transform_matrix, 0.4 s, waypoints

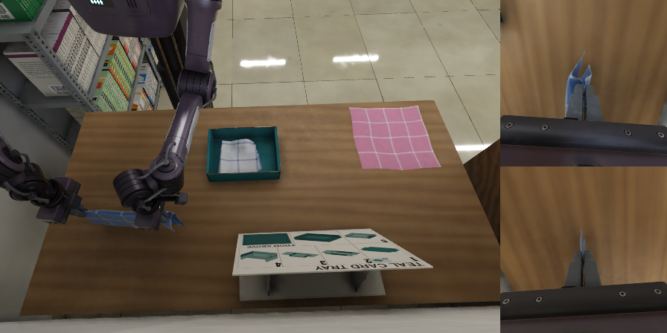R 554 -120 141, 0 0 -100, -100 -3 0, 2. L 544 118 140, 0 0 -100, 100 4 0, 3. Base. Camera 742 401 871, -46 -7 -88, -11 99 -2
right matrix: 0.033 -0.999 -0.002 0.554 -0.999 -0.033 -0.004 -0.120 0.004 0.002 -1.000 0.141; gripper: 0.002
left matrix: -0.037 0.999 -0.003 0.544 0.999 0.037 -0.001 0.118 -0.001 -0.003 -1.000 0.140; gripper: 0.003
base: 0.000 0.000 0.000

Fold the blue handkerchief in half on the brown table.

right matrix: 0.032 -0.999 -0.002 0.535 -0.999 -0.032 -0.005 -0.121 0.005 0.002 -1.000 0.132; gripper: 0.004
left matrix: -0.027 1.000 -0.005 0.526 1.000 0.027 0.000 0.115 0.000 -0.005 -1.000 0.132; gripper: 0.004
